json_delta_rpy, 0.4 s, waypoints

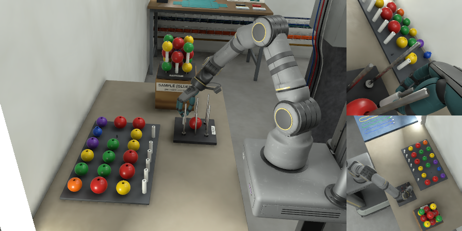R 383 -277 86, 2 2 -100, 90 43 2, 4, tips 12 30 104, 18 51 105, 3 42 105. Base. Camera 396 811 747, 3 -85 -53, -100 -6 4

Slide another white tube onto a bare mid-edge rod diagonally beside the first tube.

{"arm": {"position": {"x": 0.2, "y": 0.6, "z": -15.2}, "rotation": {"roll": -0.2, "pitch": -0.2, "yaw": -0.1}, "grip": 0.00, "thumb": {"thumb_x": 1.1, "thumb_y": 3.9, "thumb_z": -1.4}, "index": {"index_x": -0.6, "index_y": -3.9, "index_z": -0.7}, "middle": {"middle_x": 0.0, "middle_y": 0.3, "middle_z": 0.0}}, "base": {"forward": 0.0, "left": 0.1, "turn_left": 0.0}}
